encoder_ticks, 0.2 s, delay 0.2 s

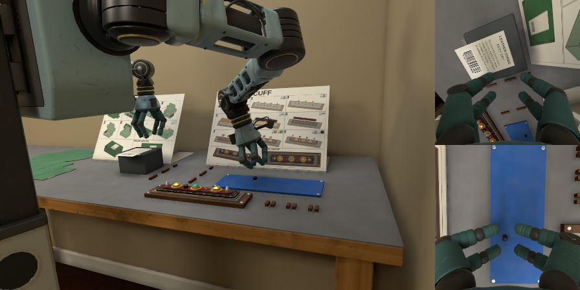R joints 83 15 -110 80 -107 82 48, 506 -104 45, 12 -31 -94, -93 -38 1, 19, tips 19 -18 109, 19 17 109, -19 18 109, -19 -17 109. L joints 86 75 -95 122 -95 83 48, 397 294 140, 0 0 -100, 100 2 0, 40, tips 19 28 131, 19 -28 131, -19 -28 131, -19 28 131. Torso joints 721. Base. Camera -164 -610 293, 69 70 -20, 70 -71 -6
2998,2223,801,2961,833,2986,2594,19,19,-18,109,19,17,109,-19,18,109,-19,-17,109,3026,2903,972,3432,962,2996,2593,40,19,28,131,19,-28,131,-19,-28,131,-19,28,131,721,0,0,2048

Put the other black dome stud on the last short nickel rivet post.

2979,2211,796,2924,824,2970,2594,19,19,-18,110,19,17,109,-19,19,110,-19,-17,109,3026,2903,972,3432,963,2996,2593,40,19,28,131,19,-28,131,-19,-28,131,-19,28,131,721,0,0,2048
